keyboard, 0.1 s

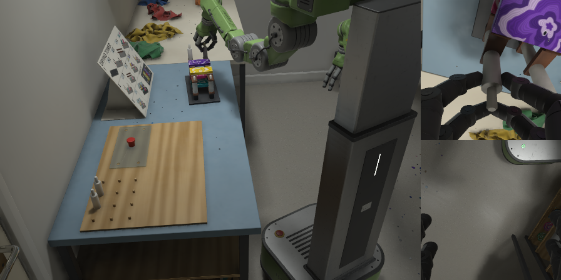R 558 865 1615, 0 100 0, -88 0 -47, 126, tips 18 -74 147, 18 74 147, -18 74 147, -18 -74 147. L -64 724 1769, -18 91 37, -91 -1 -41, 16, tips 19 17 146, 18 -16 146, -18 -5 143, -18 7 143. Base. Camera 887, -3 58 81, 100 5 0

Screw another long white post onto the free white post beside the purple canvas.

L> r1 s1 x13 thumb -1 6 2 index 0 -8 2 middle 0 -2 1 ring 0 3 1
